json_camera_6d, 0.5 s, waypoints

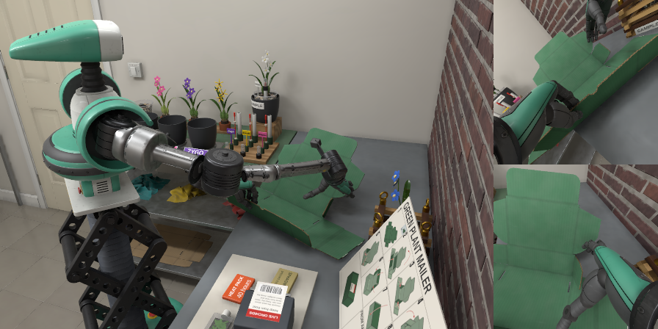R 245 99 1313, -38 63 68, 82 -11 56, 96, tips 15 -36 106, 21 130 107, 4 130 108, -12 131 104, -31 125 84. L 14 136 1367, 32 76 56, -80 53 -27, 0, tips 16 -41 124, 21 -54 125, 6 -51 125, -12 -48 121, -27 -49 109. Base. Camera 1650, -4 -89 -45
{"right": {"position": [0.245, 0.099, 1.313], "rotation": [-0.431, -0.768, 0.473, 0.819, -0.113, 0.563], "gripper": 0.096, "thumb": [0.015, -0.036, 0.106], "index": [0.021, 0.130, 0.107], "middle": [0.004, 0.130, 0.108], "ring": [-0.012, 0.131, 0.104], "little": [-0.031, 0.125, 0.084]}, "left": {"position": [0.014, 0.136, 1.367], "rotation": [0.508, 0.365, -0.780, -0.801, 0.532, -0.273], "gripper": 0.000, "thumb": [0.016, -0.041, 0.124], "index": [0.021, -0.054, 0.125], "middle": [0.006, -0.051, 0.125], "ring": [-0.012, -0.048, 0.121], "little": [-0.027, -0.049, 0.109]}, "base": [0.000, 0.000, 0.000]}

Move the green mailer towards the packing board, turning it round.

{"right": {"position": [0.245, 0.099, 1.314], "rotation": [-0.431, -0.768, 0.473, 0.819, -0.113, 0.562], "gripper": 0.096, "thumb": [0.015, -0.037, 0.106], "index": [0.021, 0.131, 0.107], "middle": [0.004, 0.130, 0.108], "ring": [-0.013, 0.130, 0.105], "little": [-0.031, 0.125, 0.083]}, "left": {"position": [0.014, 0.141, 1.370], "rotation": [0.504, 0.363, -0.784, -0.804, 0.527, -0.273], "gripper": 0.000, "thumb": [0.017, -0.080, 0.100], "index": [0.020, -0.031, 0.113], "middle": [0.005, -0.039, 0.118], "ring": [-0.011, -0.044, 0.119], "little": [-0.027, -0.049, 0.109]}, "base": [0.000, 0.000, 0.000]}
